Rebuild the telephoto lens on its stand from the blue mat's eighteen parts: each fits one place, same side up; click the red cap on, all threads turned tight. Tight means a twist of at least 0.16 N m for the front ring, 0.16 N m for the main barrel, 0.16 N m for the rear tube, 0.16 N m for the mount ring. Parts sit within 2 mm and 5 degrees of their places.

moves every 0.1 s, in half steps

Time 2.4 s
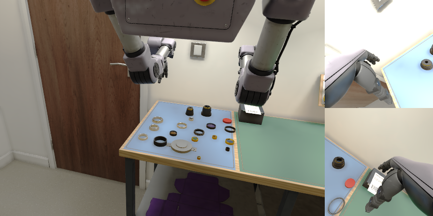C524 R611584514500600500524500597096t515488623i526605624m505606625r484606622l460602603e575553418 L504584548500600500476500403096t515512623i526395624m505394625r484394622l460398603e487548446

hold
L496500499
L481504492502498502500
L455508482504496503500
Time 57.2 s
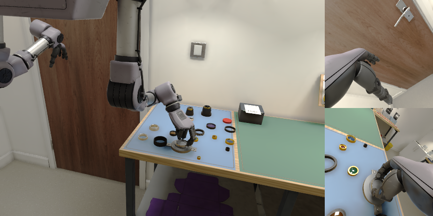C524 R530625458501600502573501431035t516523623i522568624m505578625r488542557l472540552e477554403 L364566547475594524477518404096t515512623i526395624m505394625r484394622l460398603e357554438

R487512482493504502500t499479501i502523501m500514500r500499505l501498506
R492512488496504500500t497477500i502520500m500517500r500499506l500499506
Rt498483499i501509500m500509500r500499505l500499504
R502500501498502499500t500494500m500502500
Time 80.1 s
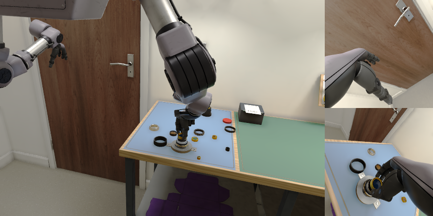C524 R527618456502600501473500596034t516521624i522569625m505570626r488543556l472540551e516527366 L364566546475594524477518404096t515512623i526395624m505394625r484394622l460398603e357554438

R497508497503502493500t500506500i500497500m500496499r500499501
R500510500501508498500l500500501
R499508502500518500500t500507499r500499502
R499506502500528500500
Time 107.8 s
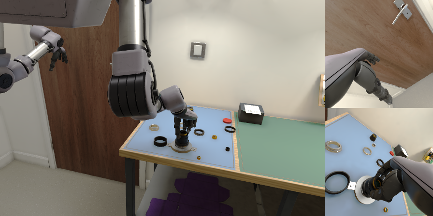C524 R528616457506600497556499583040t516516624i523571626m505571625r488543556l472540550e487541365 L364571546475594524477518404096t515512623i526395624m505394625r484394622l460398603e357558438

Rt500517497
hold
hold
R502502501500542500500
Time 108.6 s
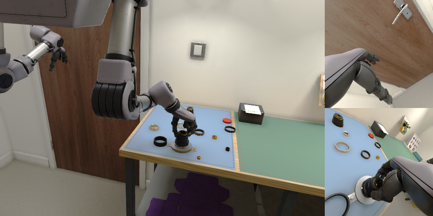C524 R529617457503600494597499526040t514516624i523570625m505571625r488543556l472540550e473550379 L364571546475594524477518404096t515512623i526395624m505394625r484394622l460398603e358558438

R501502498498604499500
R501502498498606499500
R499500497498598499500
R499500497498560499500
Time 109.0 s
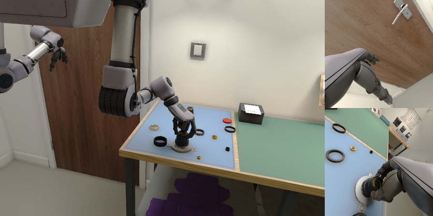C524 R529617456499600494587498451040t514516624i523571625m505571625r488543556l472540550e473557398 L364571546475594524477518404096t515512623i526395624m505394625r484394622l460398603e358558438

R498500499497520501500
hold
hold
Rt502513498i500494498m500492497
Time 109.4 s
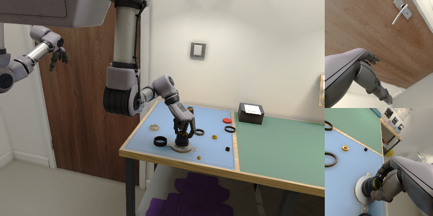C524 R529617456498600493582498443040t514516624i523571626m505571625r488543556l472540550e475558400 L364571546475594524477518404096t515512623i526395624m505394625r484394622l460398603e357558438

R498502499500498500500t501504500i500498500m500497499
Rt500499500i500501500m500501500
R498500499502490501500
R497500501508452501500t500499500m500501500
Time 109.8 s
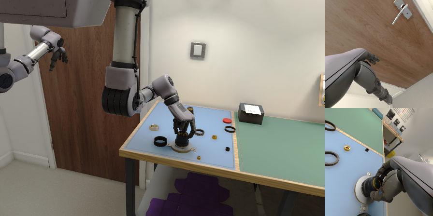C524 R529617456498600494587499451043t515515624i523573626m505573626r488543556l472540550e474558399 L364571546475594524477518404096t515512623i526395624m505394625r484394622l460398603e357558438

R497500501513412499500i500501500
R496500499511394500500t500497500i500502500m500502500
R497500501506388500500t500494500i501508500m500508500r500499503l500499503
R499500502504388501500t500496500i501509500m500509500r500498506l500499504
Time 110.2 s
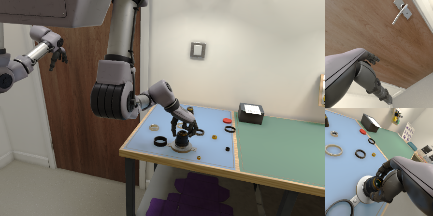C524 R528617457500600499596501527053t515511624i523578626m505579626r488542558l472539552e473550379 L364571546475594524477518404096t515512623i526395624m505394625r484394622l460398603e357558438

R498498499502386501500t500499500i501506500m500505500r500497507l500499504
R498498499502386501500t500502500i500501500r500499505l500499505
R498498499502386501500m500499500r500500504l500499504
R500498500504394501500l500499504
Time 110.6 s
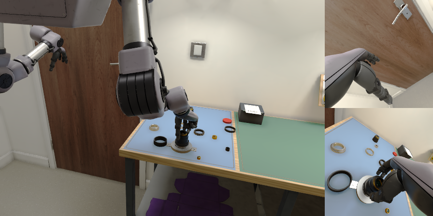C524 R527617456500600499542501591055t515512624i524582626m505582626r489540565l473538558e492539364 L364571546475594524477518404096t515512623i526395624m505394625r484394622l460398603e357558438

R500498500504396501500t500501500r500500502
R502498501501404503500
R500498500499406502500
R500498500499404502500
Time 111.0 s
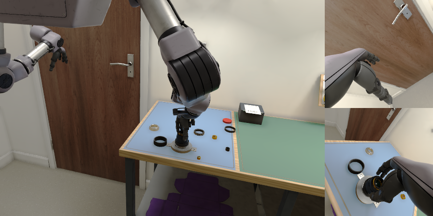C524 R527617456501600499471501596054t515512624i524581626m505581626r489540566l473538559e519528364 L364571546475594524477518404096t515512623i526395624m505394625r484394622l460398603e357558438

R500498500499402502500
R502498501499396502500
R500498500499390504500
R500498500499386504500
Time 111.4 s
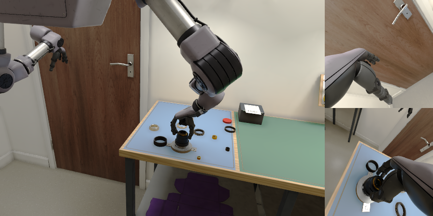C524 R528617456501600500411501546054t515512624i524581626m505581626r489540566l473538559e534527377 L364571546475594524477518404096t515512623i526395624m505394625r484394622l460398603e358558438

R500498500499386504500
R500498500499398504500
R500498500497438501500
R502498501496480499500
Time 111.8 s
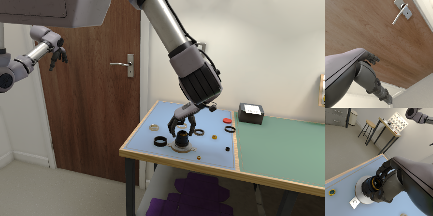C524 R527617456500600501401500489054t515512624i524581626m505581626r489540566l473538559e528540390 L364571546475594524477518404096t515512623i526395624m505394625r484394622l460398603e358558438

hold
hold
Rt500502500i500498500m500497500
Rt500505500i500495500m500494500
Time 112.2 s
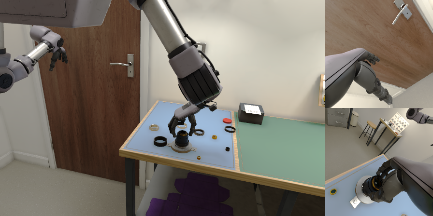C524 R528616456500600500401500489052t515513624i524580626m505580626r489540566l473538559e527541391 L364571546475594524477518404096t515512623i526395624m505394625r484394622l460398603e357558438

R500500500500502500500
Rt500505500i500495500m500494500
R500500500500502500500t500499500i499494500m500494500
Ri499494500m500494500
